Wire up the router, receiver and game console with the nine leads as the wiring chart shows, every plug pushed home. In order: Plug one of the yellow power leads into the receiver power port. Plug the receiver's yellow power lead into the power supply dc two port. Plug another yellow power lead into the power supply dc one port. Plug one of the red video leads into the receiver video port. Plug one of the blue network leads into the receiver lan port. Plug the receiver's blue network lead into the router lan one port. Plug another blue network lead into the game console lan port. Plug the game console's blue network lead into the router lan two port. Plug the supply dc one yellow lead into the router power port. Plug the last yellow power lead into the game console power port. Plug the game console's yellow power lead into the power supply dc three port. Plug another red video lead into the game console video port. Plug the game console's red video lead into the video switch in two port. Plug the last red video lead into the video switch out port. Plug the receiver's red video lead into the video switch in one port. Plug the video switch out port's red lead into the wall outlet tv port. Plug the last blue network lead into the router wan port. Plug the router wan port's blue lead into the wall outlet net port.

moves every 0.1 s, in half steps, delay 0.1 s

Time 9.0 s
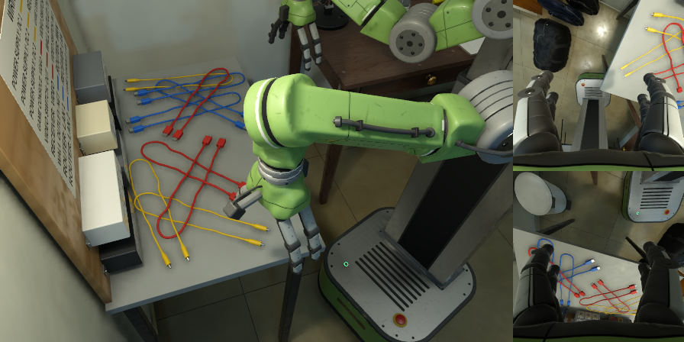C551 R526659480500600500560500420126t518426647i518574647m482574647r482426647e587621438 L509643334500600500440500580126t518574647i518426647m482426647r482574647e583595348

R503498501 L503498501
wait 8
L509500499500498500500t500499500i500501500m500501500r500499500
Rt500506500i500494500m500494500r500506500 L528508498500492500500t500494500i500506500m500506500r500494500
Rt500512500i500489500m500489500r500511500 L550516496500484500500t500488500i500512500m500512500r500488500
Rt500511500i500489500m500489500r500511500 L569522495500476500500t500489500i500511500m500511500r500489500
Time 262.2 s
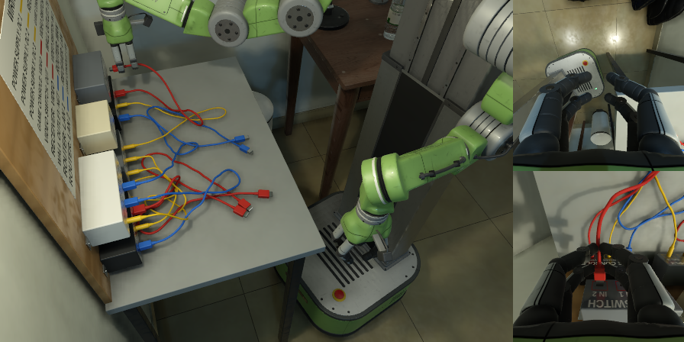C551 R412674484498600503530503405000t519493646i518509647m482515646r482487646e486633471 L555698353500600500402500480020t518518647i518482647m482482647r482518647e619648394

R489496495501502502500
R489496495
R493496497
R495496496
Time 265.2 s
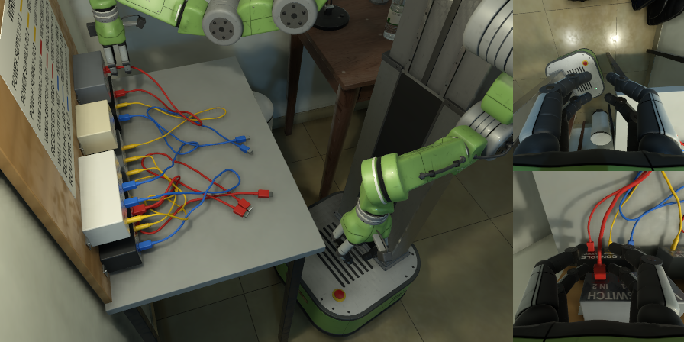C551 R407674483497600503528504404029t518478646i518522646m482522646r482477646e483632471 L555698353500600500402500480020t518518647i518482647m482482647r482518647e619648394

R518476502
R533464507
R551462497499490498500
R566470480499476498500
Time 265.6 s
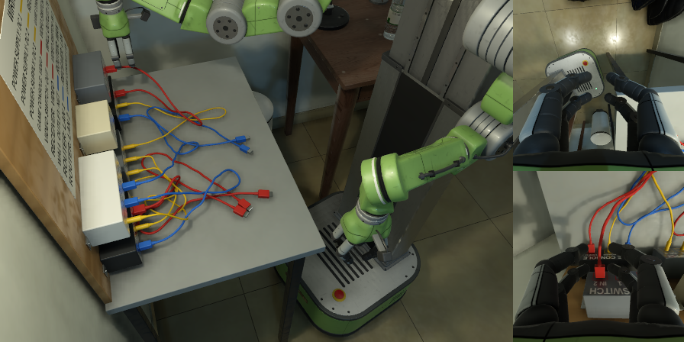C551 R414667483496600503531504405028t518478646i518522647m482522647r482478646e488631471 L555698353500600500402500480020t518518647i518482647m482482647r482518647e619648394

R573484451499458498500
R574494420501438497500
R571506400501428497500
R568520397501426497500
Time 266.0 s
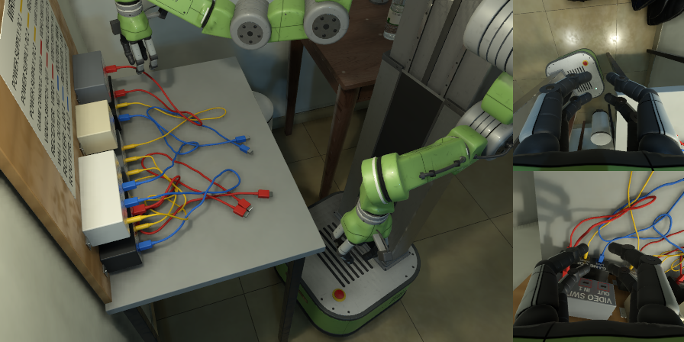C551 R427665471496600501561504421028t518478646i518522647m482522647r482478646e499632466 L555698353500600500402500480020t518518647i518482647m482482647r482518647e619648394

R564530397499426496500
R561536397498426497500
R555530394499426498500
R548518389501428497500
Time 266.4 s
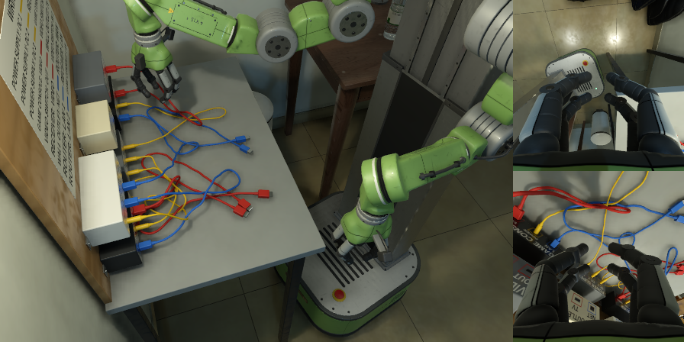C551 R440672449497600500593503464028t518478646i518522647m482522647r482478646e512636459 L555698353500600500402500480020t518518647i518482647m482482647r482518647e619648393

R538502384501428497500
R527488381499430498500
R525474385499432498500
R532466390499434498500
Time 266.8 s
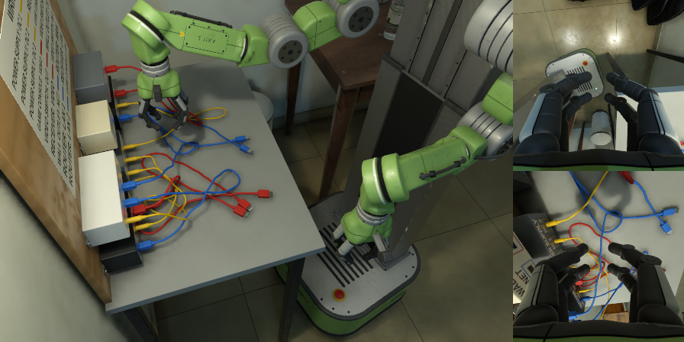C551 R448672423498600500598502517028t518478646i518522647m482522647r482478646e516635452 L555698353500600500402500480020t518518647i518482647m482482647r482518647e619648393

R551472404499436498500
R575486421499438498500
R592508436500442500500
R600532448500446500500
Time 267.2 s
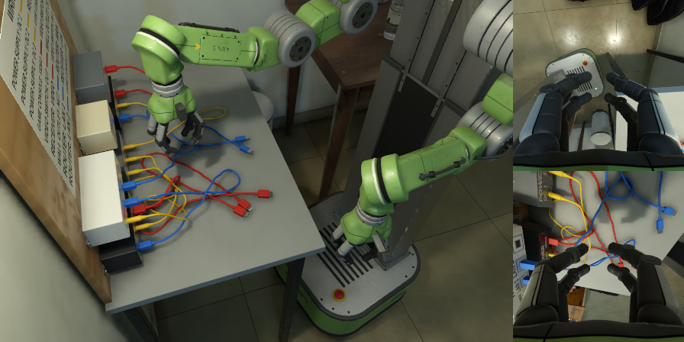C551 R460668403499600500579501561028t518478646i518522647m482522647r482478646e519629446 L555698352500600500402500480020t518518647i518482647m482482647r482518647e619648393

R595554456499454498500
R581572459499464498500e539538512
R564586462499476498500
R550598467499490498500
